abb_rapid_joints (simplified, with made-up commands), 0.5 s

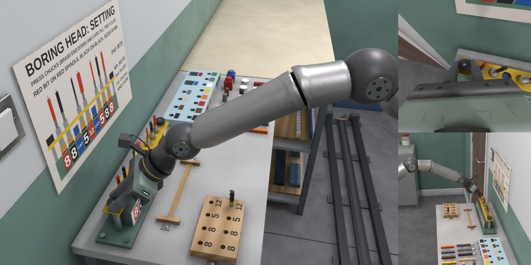R joints -12 54 1 64 12 16 -16, 841 194 931, 68 22 -69, 32 -95 0, 29. Torso joints 481. Base. Camera 526 683 1515, 19 -79 -59, -97 -22 -2
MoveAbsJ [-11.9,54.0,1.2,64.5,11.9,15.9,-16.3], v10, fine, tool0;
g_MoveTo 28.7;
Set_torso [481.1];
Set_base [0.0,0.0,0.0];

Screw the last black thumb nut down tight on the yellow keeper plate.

MoveAbsJ [-34.4,60.3,-34.2,60.4,15.6,22.8,20.9], v300, fine, tool0;
g_MoveTo 0.0;
Set_base [0.1,0.0,0.0];
